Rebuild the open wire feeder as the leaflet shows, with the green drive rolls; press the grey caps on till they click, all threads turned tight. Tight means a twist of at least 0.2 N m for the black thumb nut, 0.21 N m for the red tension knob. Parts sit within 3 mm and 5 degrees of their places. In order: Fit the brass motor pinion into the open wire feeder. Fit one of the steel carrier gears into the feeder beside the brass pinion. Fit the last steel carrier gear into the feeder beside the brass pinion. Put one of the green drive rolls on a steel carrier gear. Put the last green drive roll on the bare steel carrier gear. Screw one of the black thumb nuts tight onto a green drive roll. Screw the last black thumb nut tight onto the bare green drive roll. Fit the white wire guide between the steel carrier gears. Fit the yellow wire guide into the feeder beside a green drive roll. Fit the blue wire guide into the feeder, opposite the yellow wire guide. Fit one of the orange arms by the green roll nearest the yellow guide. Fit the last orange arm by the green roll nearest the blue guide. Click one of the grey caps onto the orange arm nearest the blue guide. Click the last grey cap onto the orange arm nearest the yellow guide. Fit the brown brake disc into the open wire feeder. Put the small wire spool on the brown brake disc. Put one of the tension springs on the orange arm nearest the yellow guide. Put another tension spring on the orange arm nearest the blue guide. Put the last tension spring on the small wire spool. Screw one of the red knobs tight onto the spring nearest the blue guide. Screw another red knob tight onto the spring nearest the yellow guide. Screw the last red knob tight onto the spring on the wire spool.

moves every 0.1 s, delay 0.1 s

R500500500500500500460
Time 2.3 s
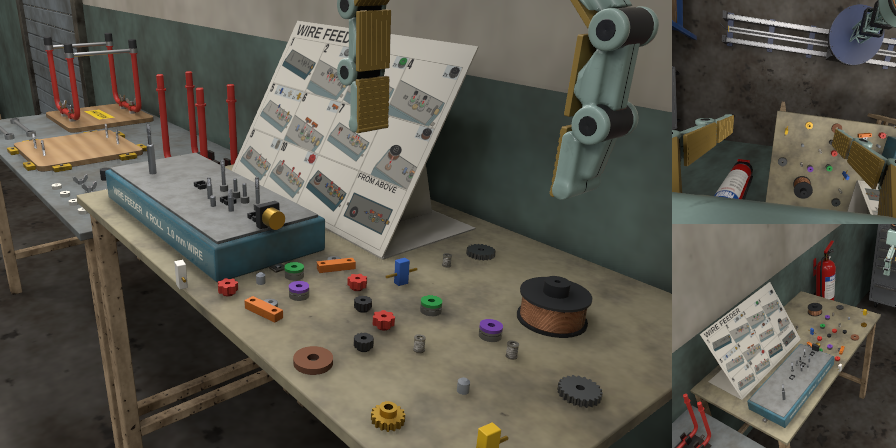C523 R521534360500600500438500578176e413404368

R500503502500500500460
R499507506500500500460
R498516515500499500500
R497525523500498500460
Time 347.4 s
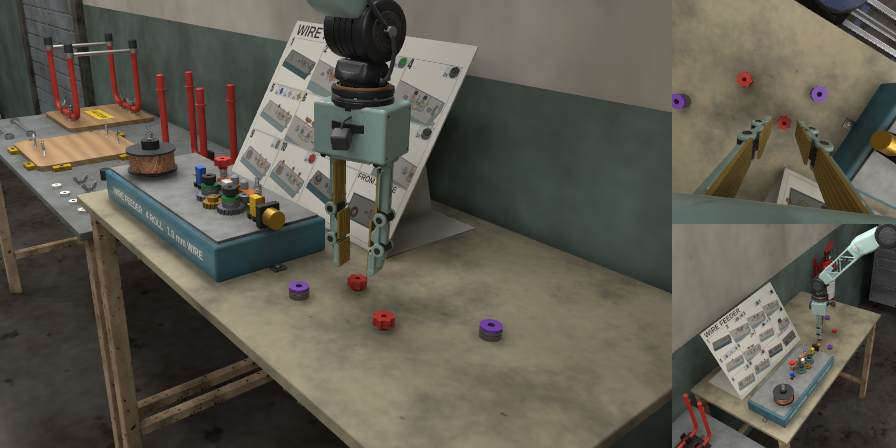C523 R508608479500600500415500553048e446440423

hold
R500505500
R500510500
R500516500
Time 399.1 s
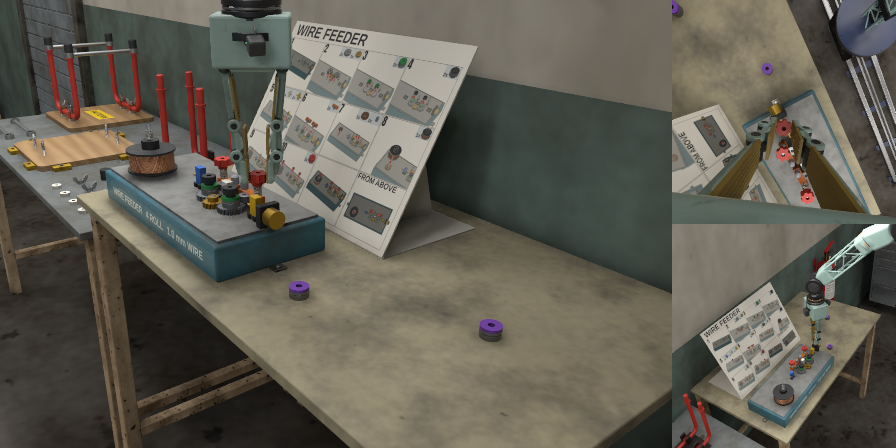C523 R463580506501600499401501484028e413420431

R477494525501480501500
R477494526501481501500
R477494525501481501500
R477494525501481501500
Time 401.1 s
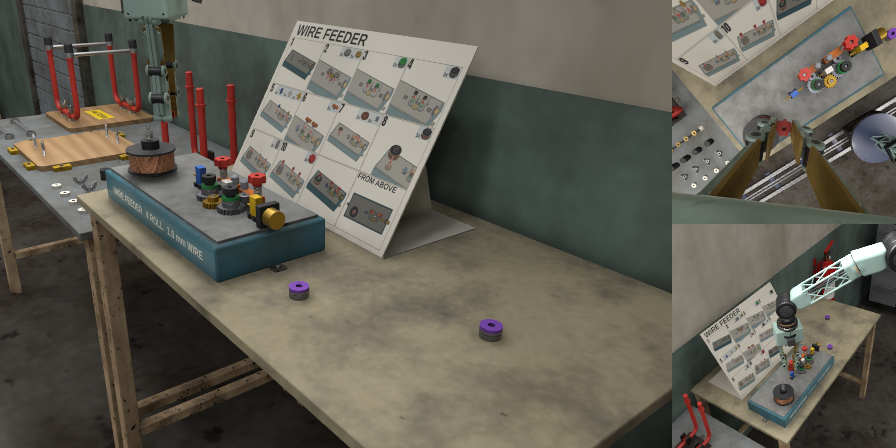C523 R414567558500600499501499400028e383432456

R478497524501482501500
R479497523501483501500
R483502519501486501500
R487506515501489500500
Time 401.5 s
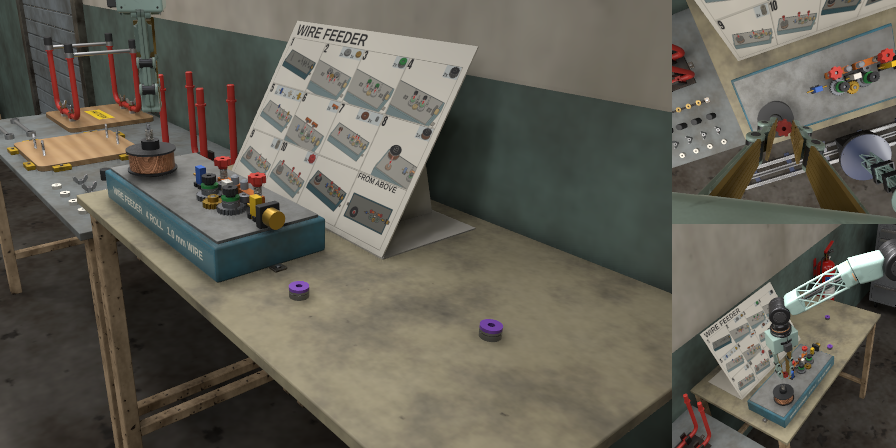C523 R405566567500600499525499403028e379438461

R492509509501493500500
R495508504
R499506501501499500500
hold
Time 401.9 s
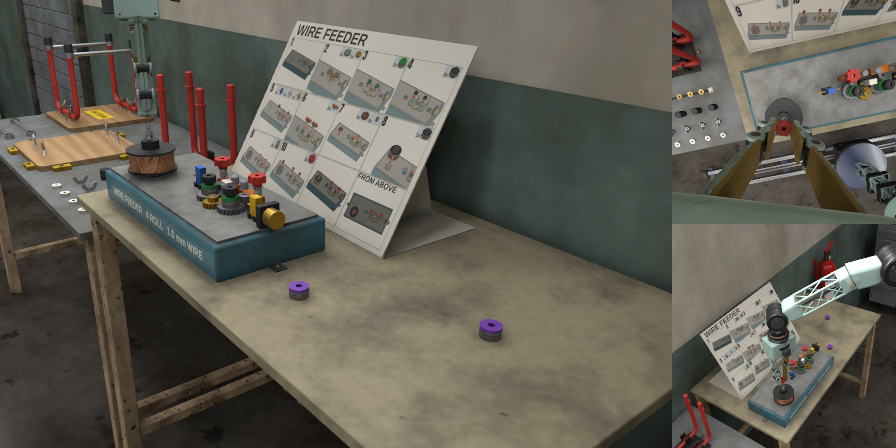C523 R403570569500600500532500405028e378440463

hold
hold
R500504500
R500508500
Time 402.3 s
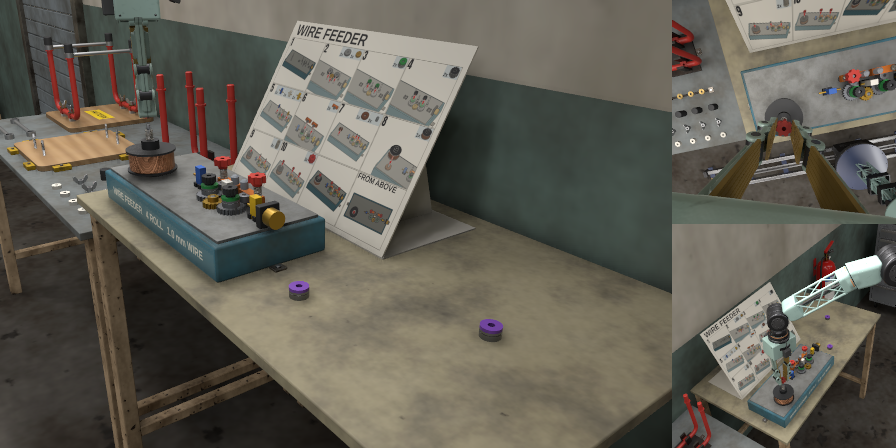C523 R403570569500600500532500405028e378440463

R500512500
R500512500
R500510500
R500506500
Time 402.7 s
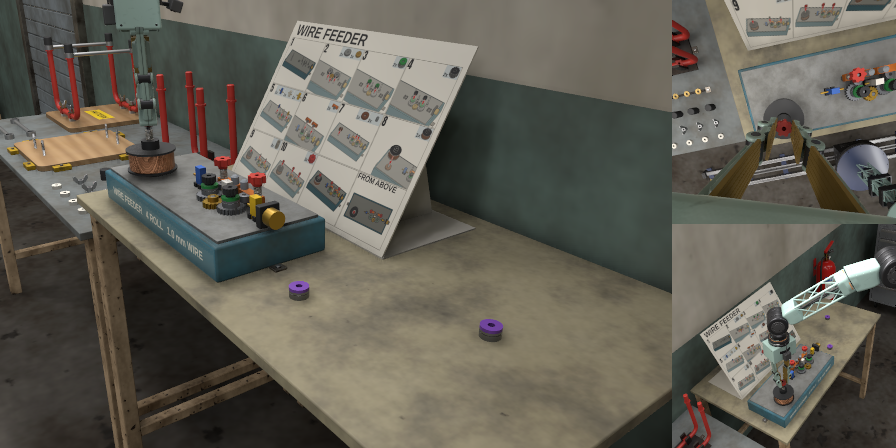C523 R403575569500600500532500405028e378442465

R500503500
hold
hold
R500503500500517500500
R500503500500534500500
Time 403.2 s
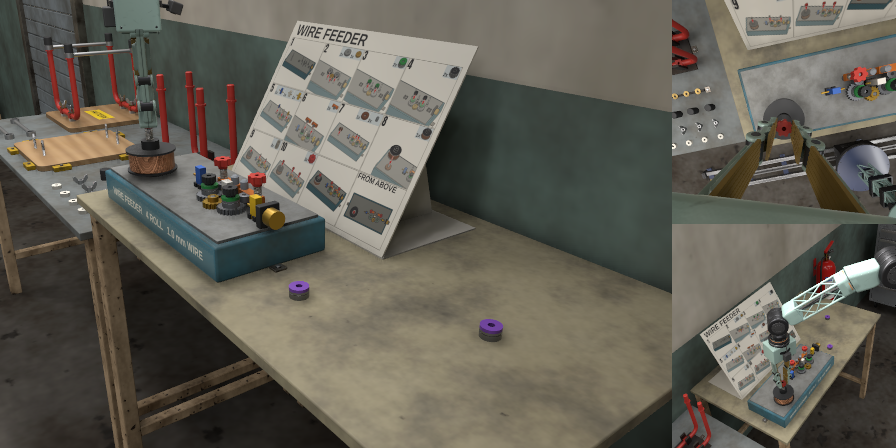C523 R403575569500600500530500404028e378442464

R500503500500542500500
R500503500500543500500
R500503500500543500500
R500503500500542500500
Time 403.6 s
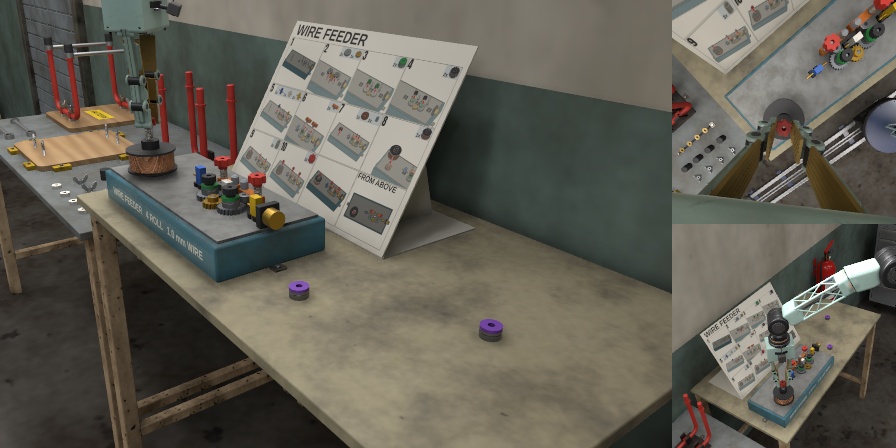C523 R403575569500600500470500405028e378442464

R500503500500542500500
R500503500500543500500
R500503500500543500500
R500503500500542500500
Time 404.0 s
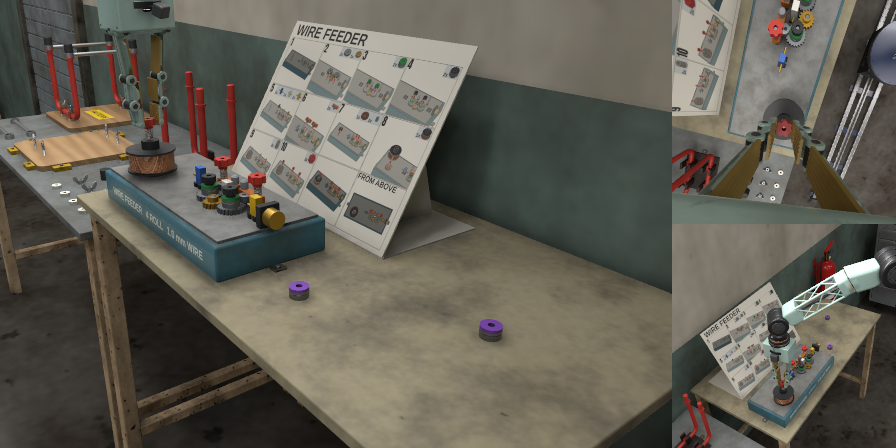C523 R403575569500600500416500446028e378442464

R500503500500542500500
R500503501500543500500
R500502501500543500500
R500502500500542500500
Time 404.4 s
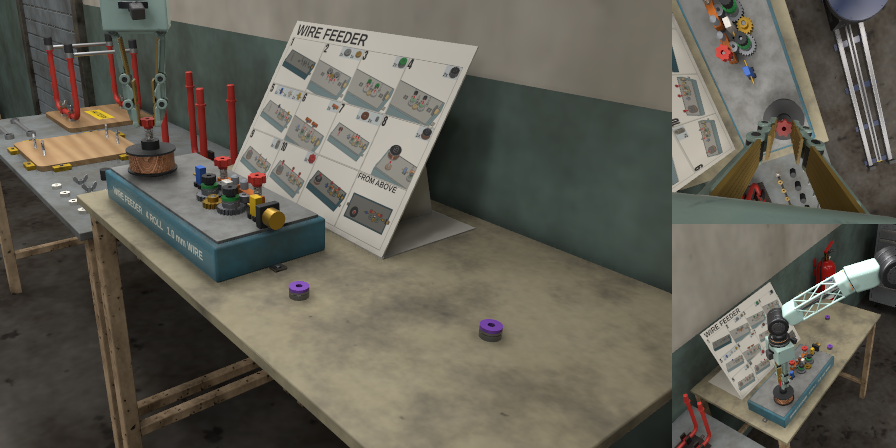C523 R403575569500600500400500498028e378442465

R501502500500542500500
R501502500500543500500
R500502501500543499500
R500502501500542499500
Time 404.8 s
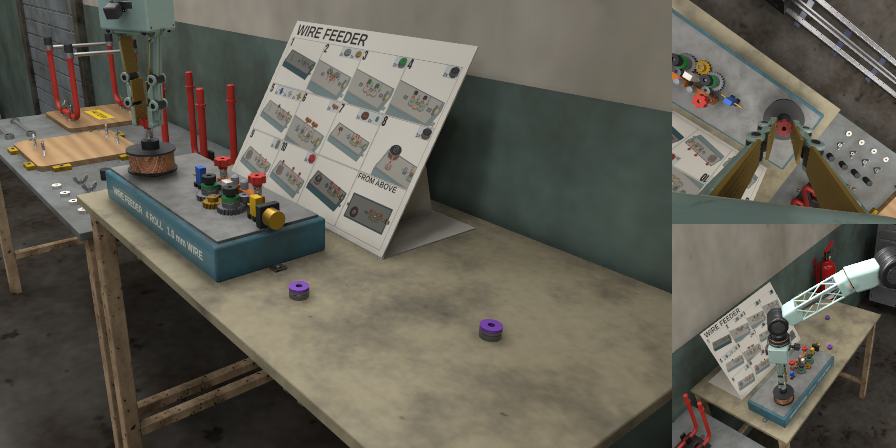C523 R403575569500600500417500556028e378442464

R501502501500542500500
R501502500500543500500
R501502500500543500500
R501502500500542500500
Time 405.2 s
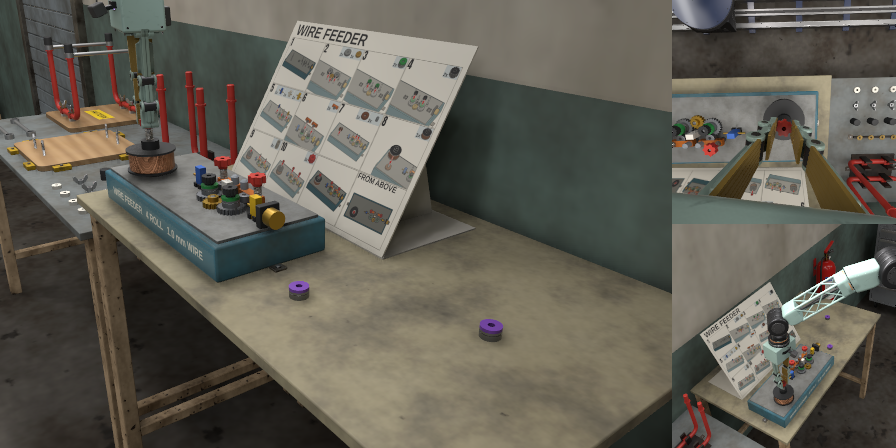C523 R403575569500600500466500594028e378442464

R501502500500542500500
R501502500500543500500
R501502500500543500500
R501502500500542500500
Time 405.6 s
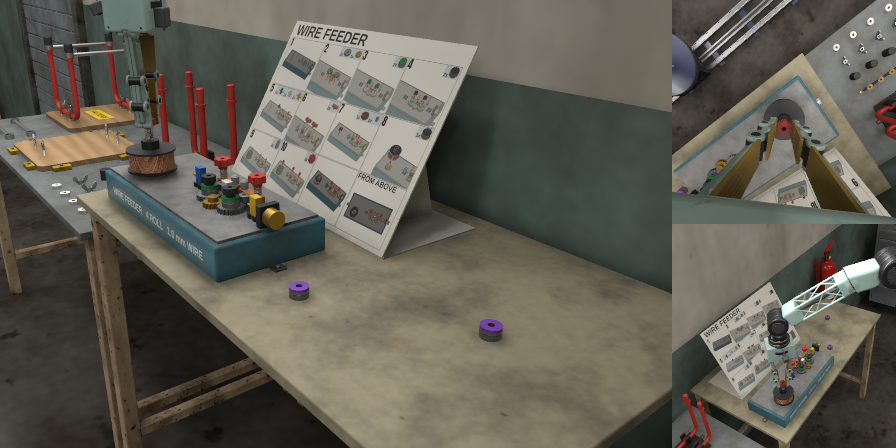C523 R403575569500600500527500596028e378442465

R501502500500542500500
R501502500500543500500
R501502500500543500500
R501502500500542500500
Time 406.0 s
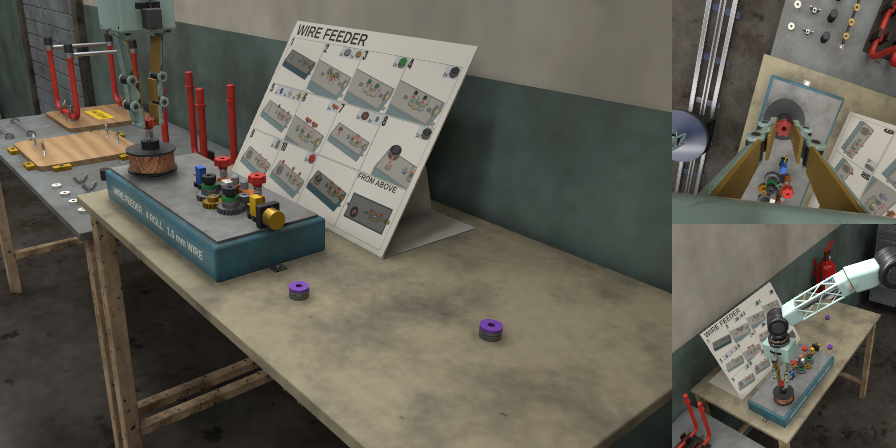C523 R403575569500600500578500563028e378442464

R501502500500542500500
R501502500500542500500
R501502500500534500500
R500502500500517500500
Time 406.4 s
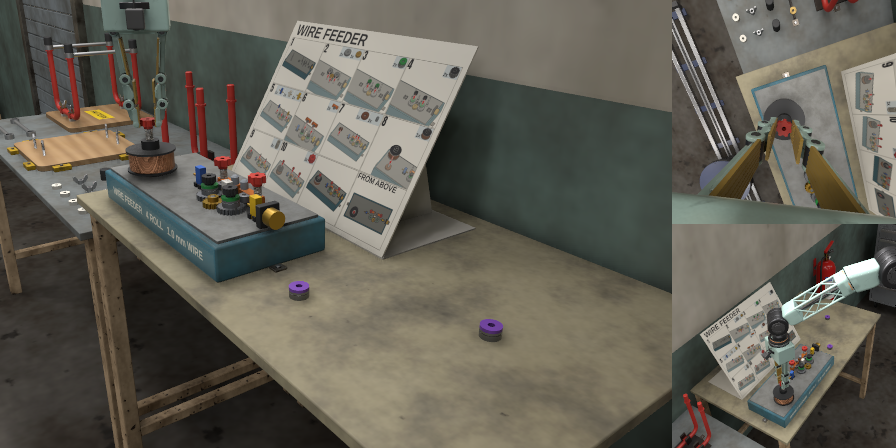C523 R403575569500600500600500503028e378442464

hold
hold
R501502500500498500510
R501502500500492500500
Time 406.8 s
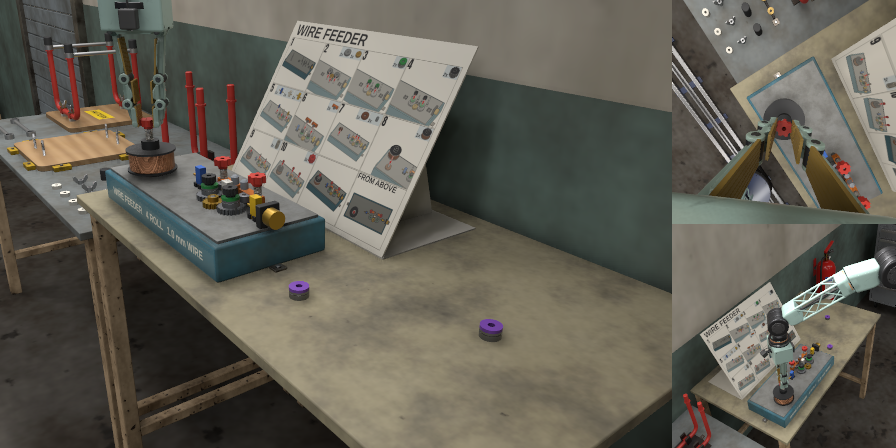C523 R403575569500600500600500501028e378442464

R501502500500479500500
R500502500500466500500
R500499500500460500500
R500498500500458500500
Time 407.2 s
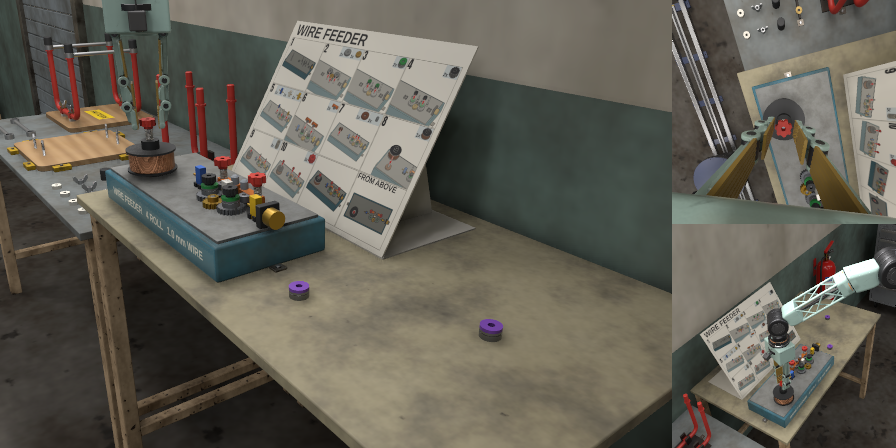C523 R403575569500600500587500549039e378442465

R500499500500459500500
R500500500500459500500
R500500500500459500500
R500500500500459500500
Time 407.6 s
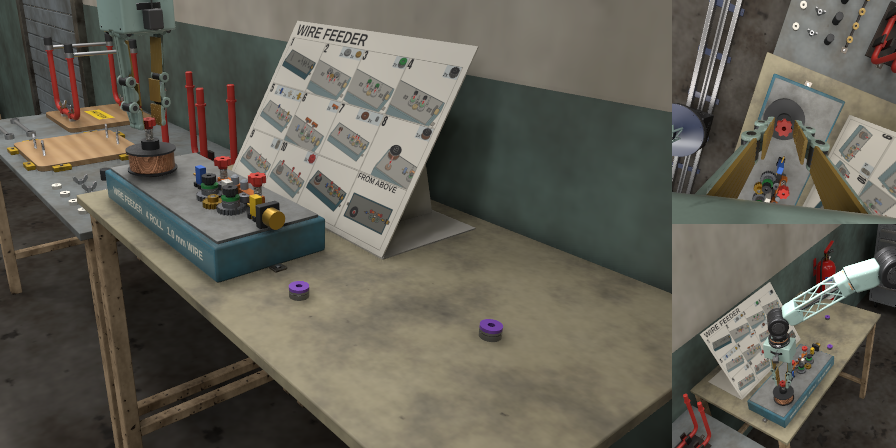C523 R403575569500600500550500587039e378442464

R500500500500459500500
R500500500500459500500
R500500500500459500500
R500500500500459500500
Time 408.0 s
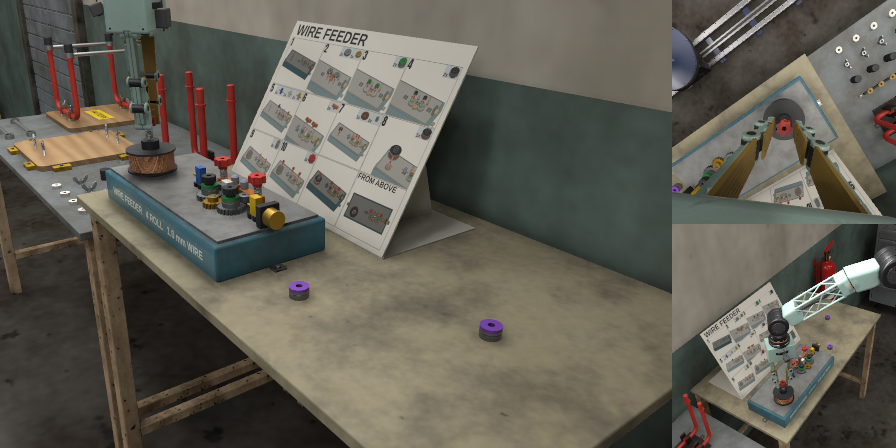C523 R403575569500600500483500599039e378442464

R500500500500459500500
R500500500500459500500
R500500500500459500500
R500500500500459500500
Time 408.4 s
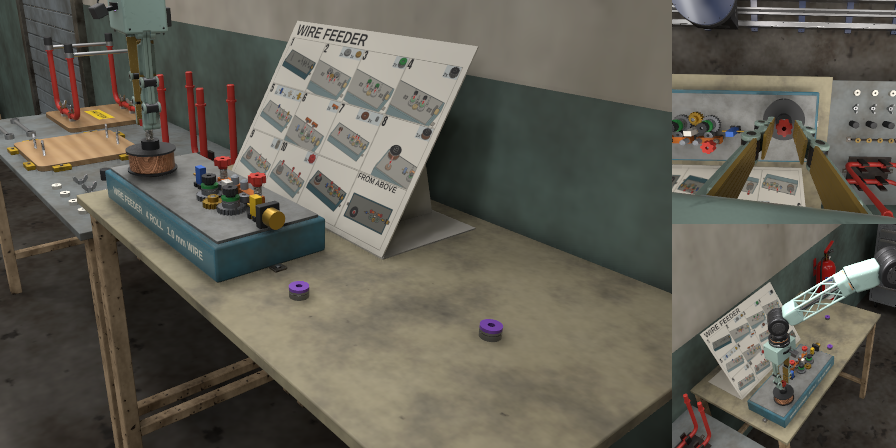C523 R403575569500600500436500576039e378442464

R500500500500459500500
R500500500500459499500
R500500500500459499500
R500500500500459500500
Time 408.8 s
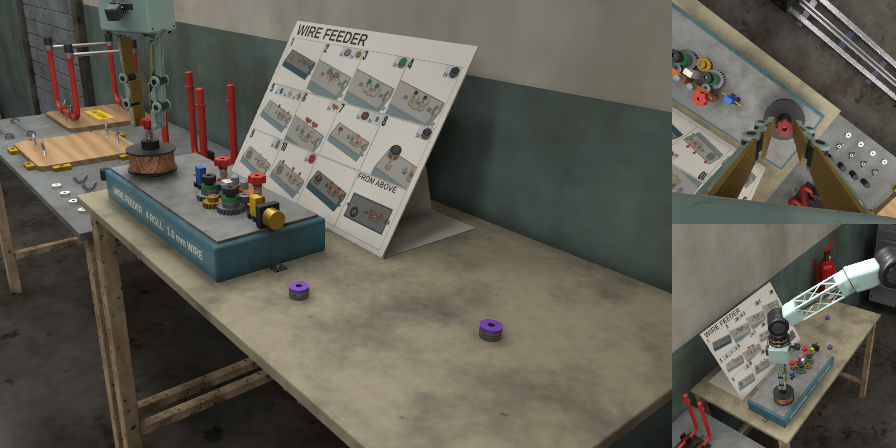C523 R403575569500600500403500526039e378442464

R500500500500459500500
R500500500500459500500
R500499500500458500500
R500500500500459500500
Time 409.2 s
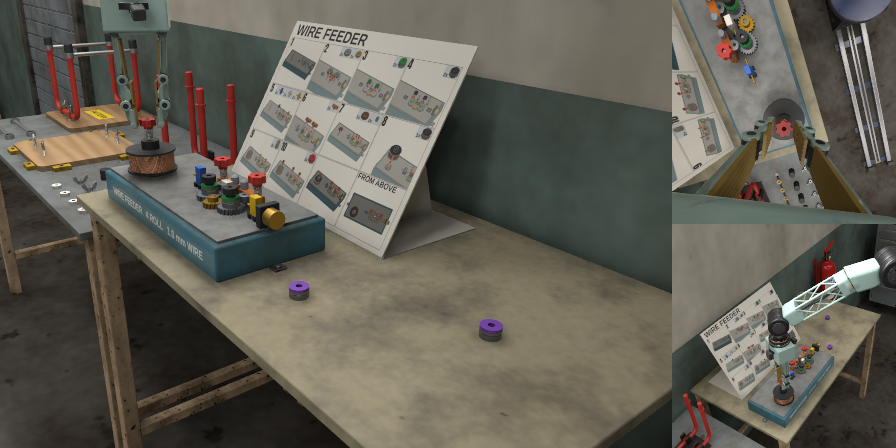C523 R403575569500600500406500465039e378442464

R500500500500459500500
R500500500500459500500
R500500500500459500500
R500500500500459500500
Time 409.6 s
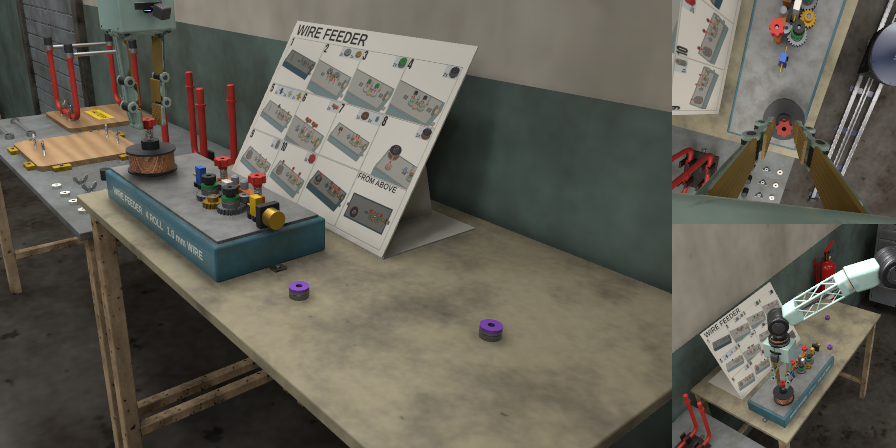C523 R403575569500600500443500418039e378442464

R500500501500459500500
R500500501500459500500
R500500500500459500500
R500499499500459500500
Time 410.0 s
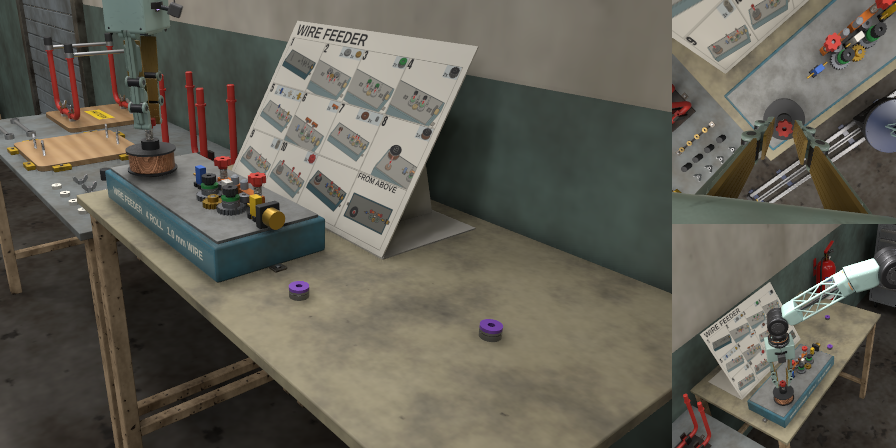C523 R403575569500600500501500400039e378442465

R500500500500459500500
R500500500500459500500
R500500500500459500500
R500500500500459500500
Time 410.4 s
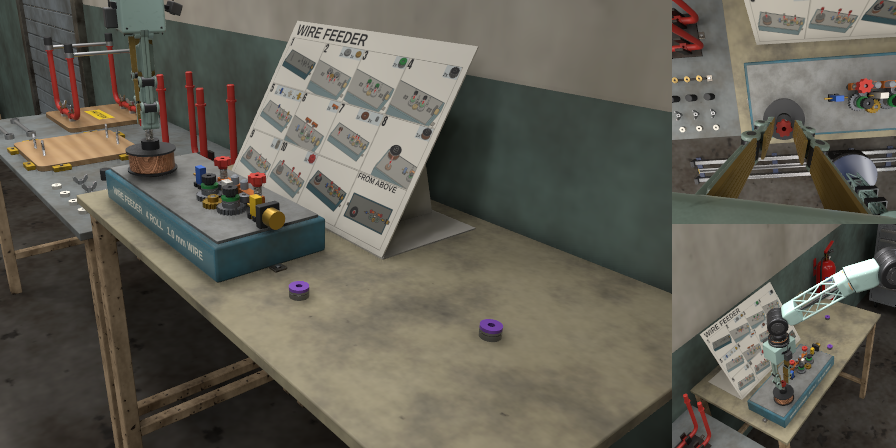C523 R403575569500600500558500419039e378442465

R500500500500459500500
R500500500500465500462
hold
R500500500500503500500
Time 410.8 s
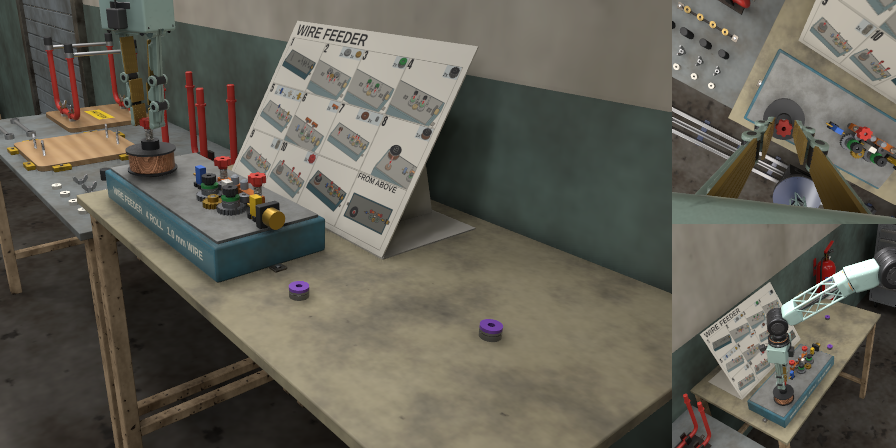C523 R403575569500600500588500453029e378442465

R500500500500523500500
R500500500500537500500
R500500500500542500500
R500500500500542500500
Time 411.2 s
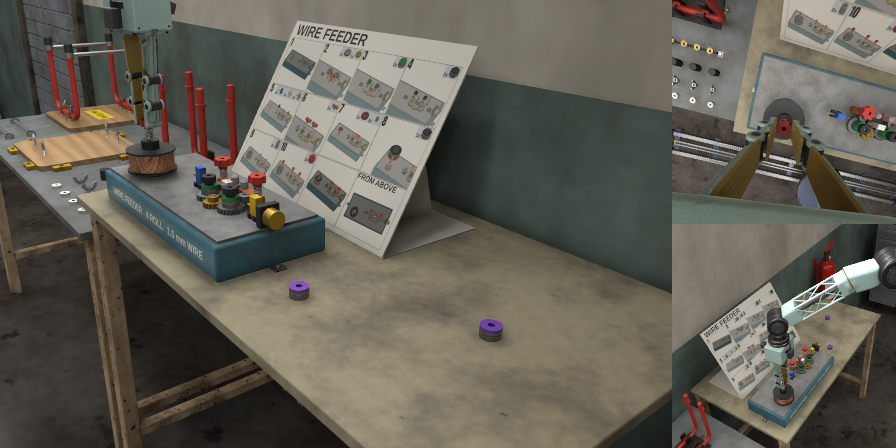C523 R403575569500600500559500419028e378442465

R500500500500541500500
R500500500500541500500
R500500500500541500500
R500500500500541500500
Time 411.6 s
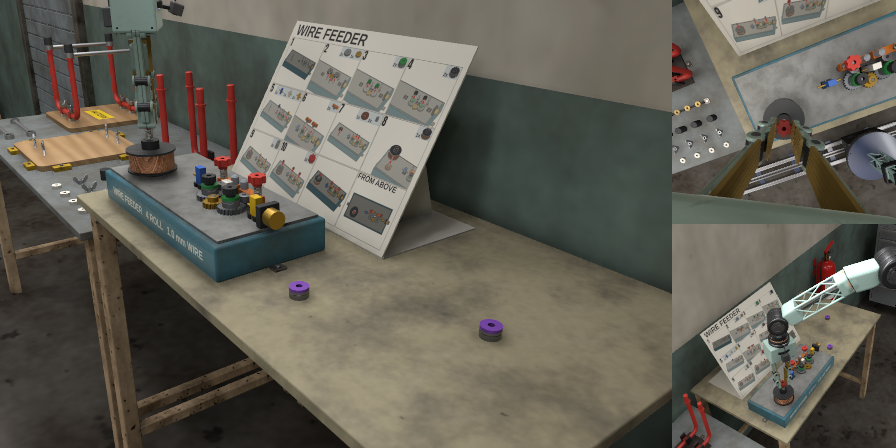C523 R403575569500600500494500400028e378442464

R500500500500541500500
R500500500500541500500
R500500500500541500500
R500500500500541500500
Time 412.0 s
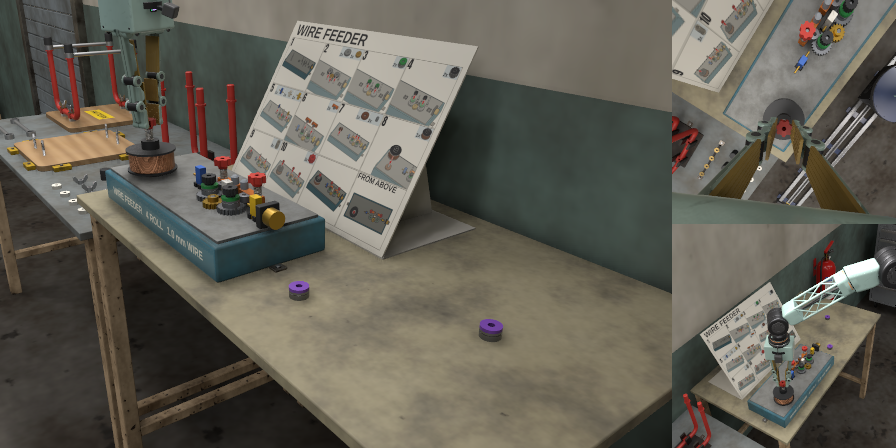C523 R403575569500600500444500417028e378442464

R500500500500541500500
R500500501500541500500
R500500501500541500500
R500500501500541500500
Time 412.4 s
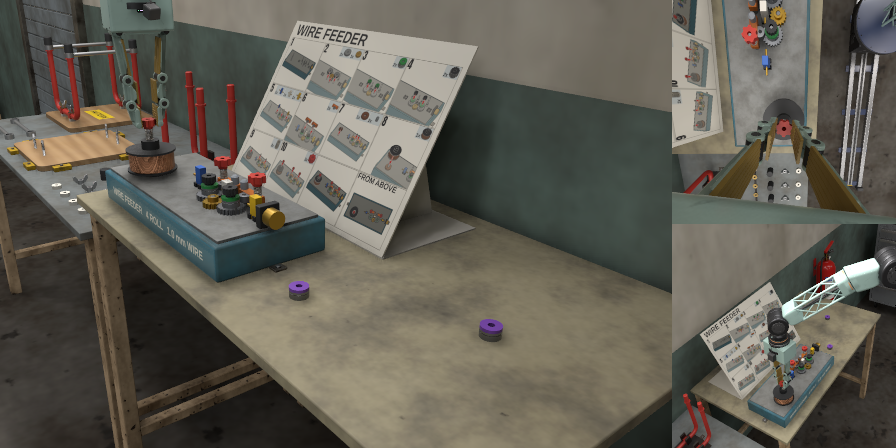C523 R403575569500600500407500464028e378442464

R500500501500541500500
R500500501500541500500
R500500501500541500500
R501500501500542500500
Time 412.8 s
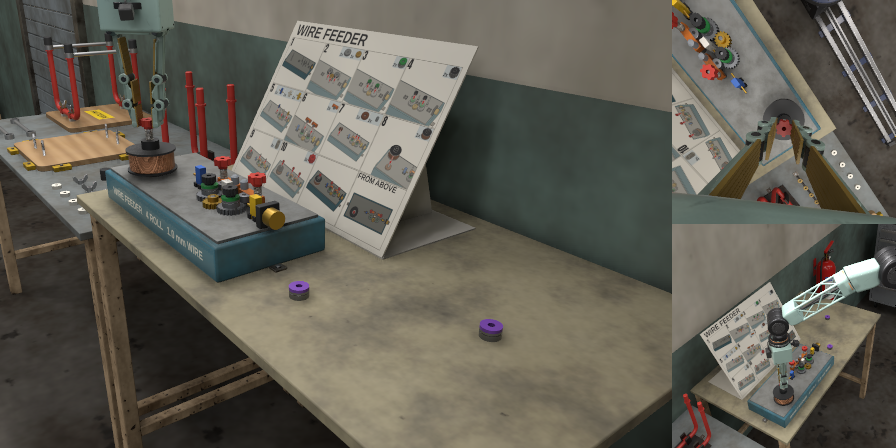C523 R403575569500600500403500524028e378442464

R501500501500542500500
R501500501500541500500
R500500501500541500500
R500500501500541500500
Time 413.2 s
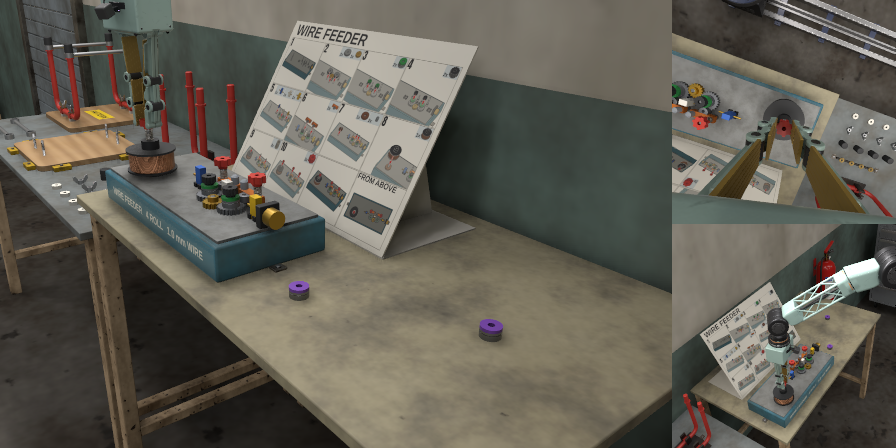C523 R403575569500600500434500576028e378442464

R501500500500541500500
R501500500500541500500
R501500500500541500500
R501500500499541500500
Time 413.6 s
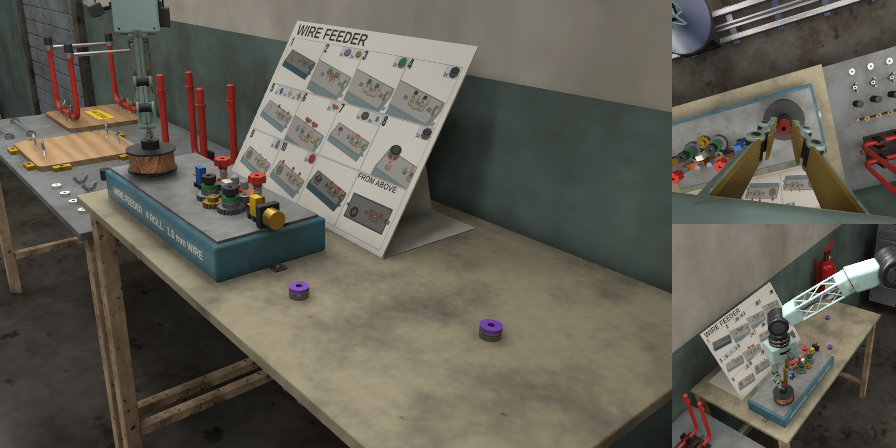C523 R403575569500600500489500599028e378442464

R501500500499541500500
R501500500500541500500
R501500500500541500500
R501500500499541500500
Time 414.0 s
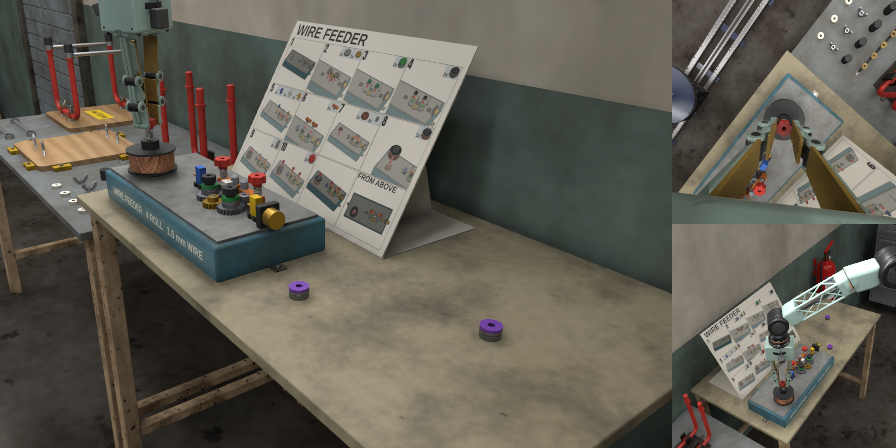C523 R403575569500600500548500588028e378442464

R501500500499541500500
R501500500500541500500
R501500500500542500500
R501500500500542500500
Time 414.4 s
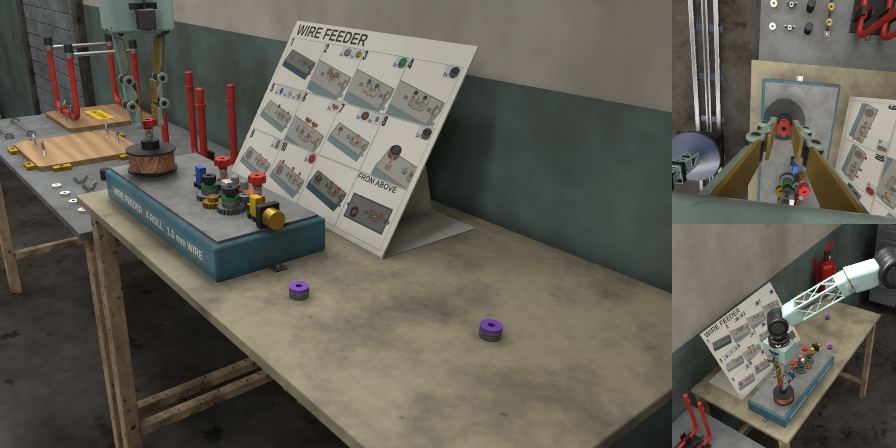C523 R403575569500600500590500544028e378442465

R501500500500541500500
R501500500500533500500
R501500500500517500500
R500500500500505500500
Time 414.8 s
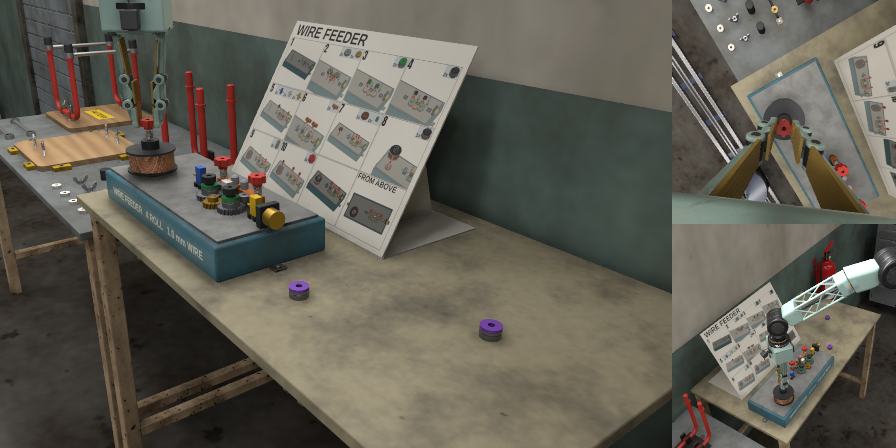C523 R403575569500600500600500500028e378442465

hold
hold
R501500500500497500510
R501500500500492500500
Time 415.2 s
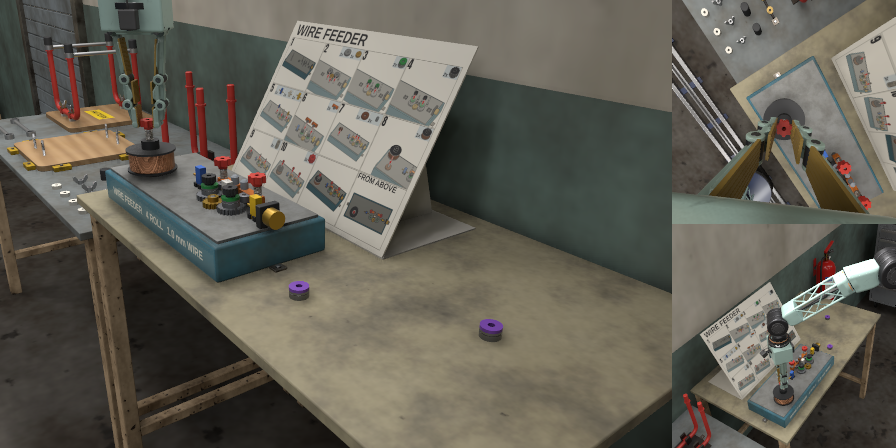C523 R403575569500600500600500500028e378442465

R501500500500478500500
R500500500500465500500
R499500500500459500500
R499500500500459500500
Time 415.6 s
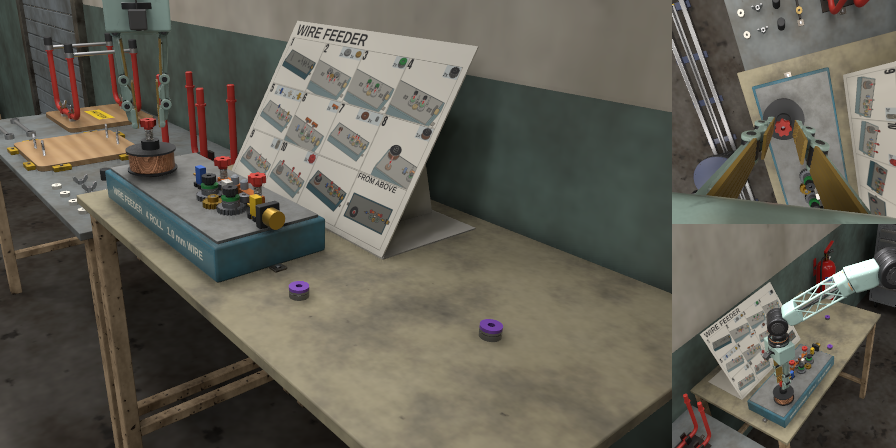C523 R403575569500600500590500543039e378442465

R500500500500459500500
R500500500500459500500
R500500500500459500500
R500500500500459500500
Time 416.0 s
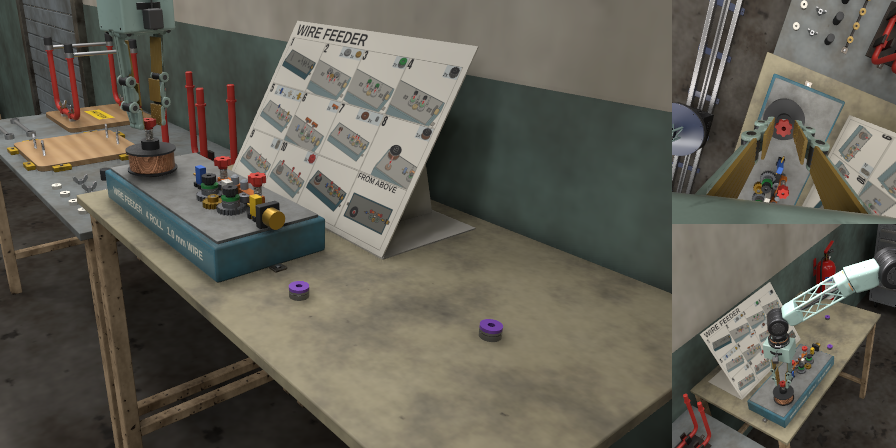C523 R403575569500600500550500587039e378442465

R501500500500459500500
R500500500500459500500
R500500500500459500500
R500500500500459500500
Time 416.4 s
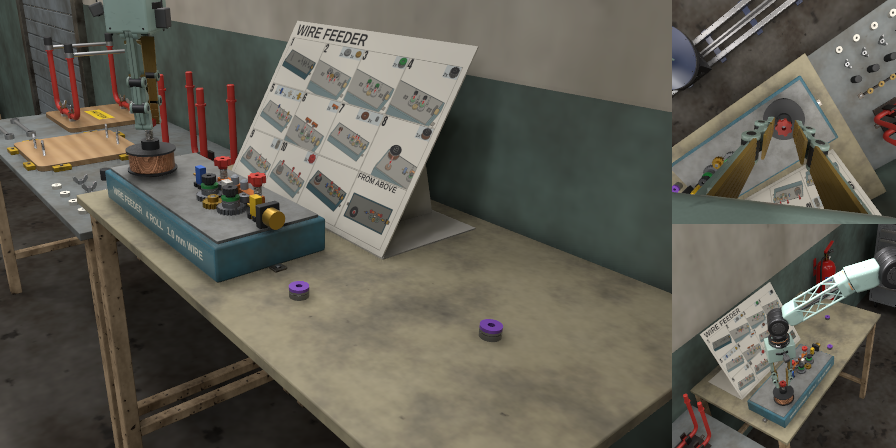C523 R403575569500600500491500600039e378442464

R500500500500459500500
R500500500500459500500
R500500500499459500500
R500500500499459500500
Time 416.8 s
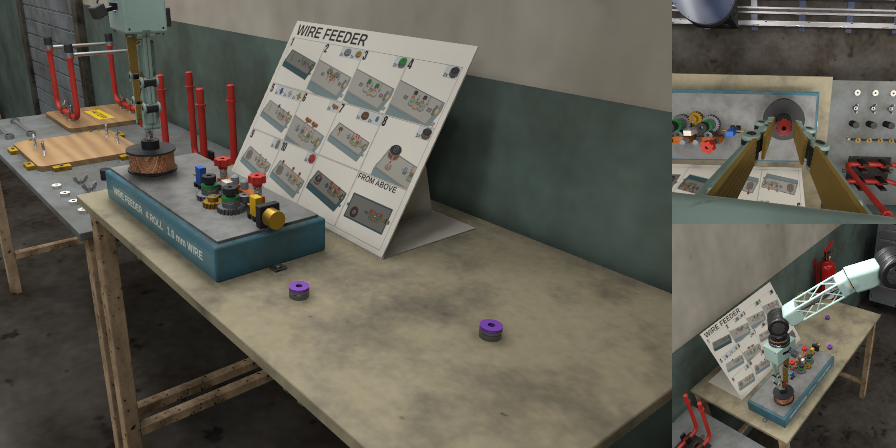C523 R403575569500600500435500576039e378442465

R500500500500459500500
R500500500500459500500
R500500500500459500500
R500500500500459500500
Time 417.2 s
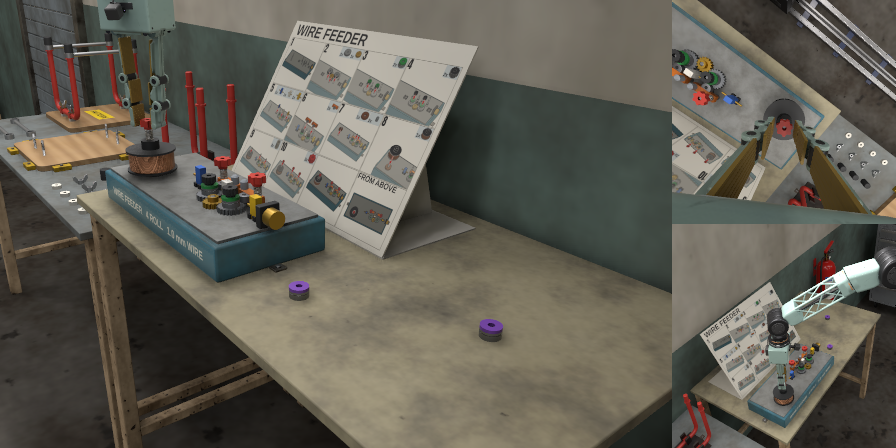C523 R403575569500600500403500525039e378442465

R500500500500459500500
R500499500500459500500
R500501500500459500500
R500500500500459500500
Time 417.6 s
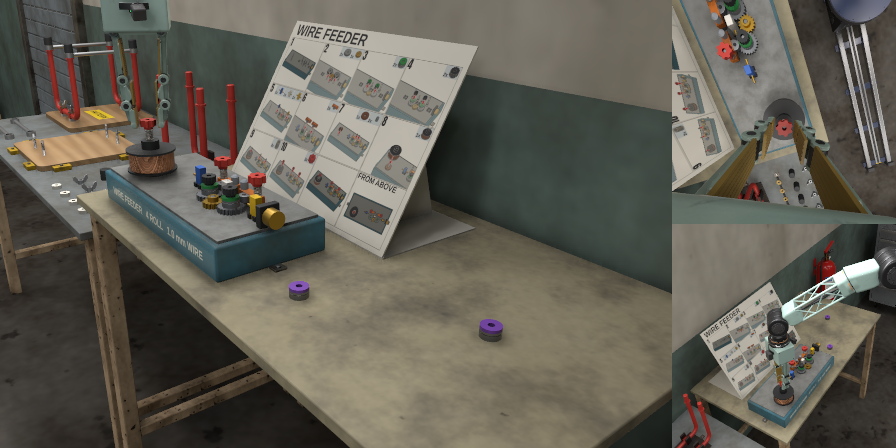C523 R403575569500600500409500458039e378442465

R500500500500459500500
R500500500500459500500
R500500500500459500500
R500500500500459500500
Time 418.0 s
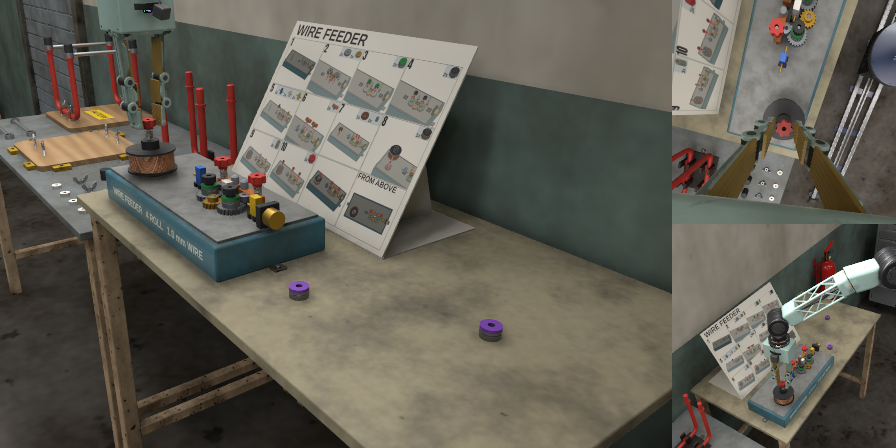C523 R403575569500600500443500418039e378442465

R500500500500459500500
R500499500500459500500
R500500500500459500500
R500500500500459500500
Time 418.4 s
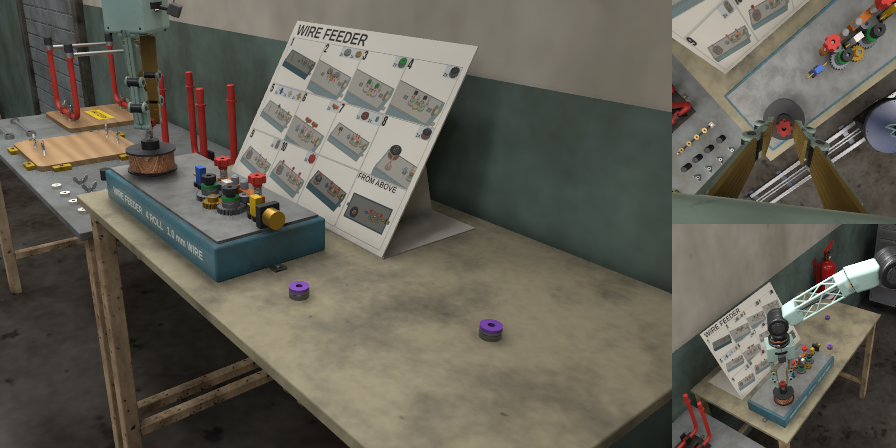C523 R403575569500600500500500400039e378442465

R500500500500459500500
R500500500500459500500
R500500500500459500500
R500500500500459500500
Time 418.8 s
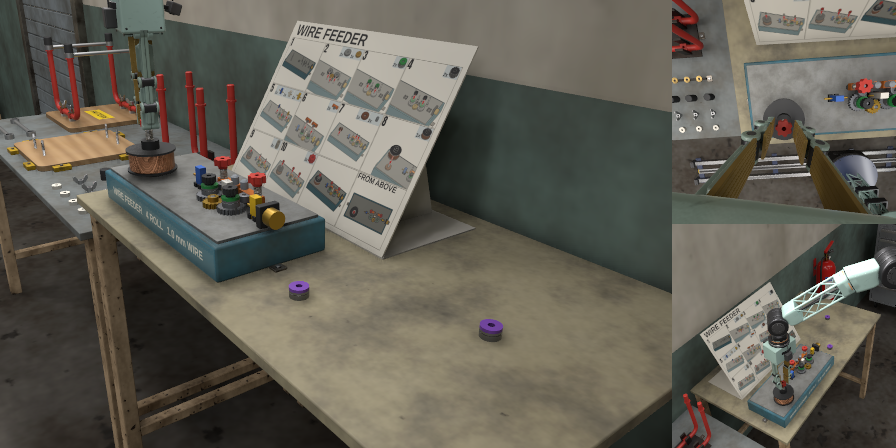C523 R403575569500600500558500418039e378442465

R500500500500458500500
R500500500500464500462
R500500500500483500500
R500500500500504500500
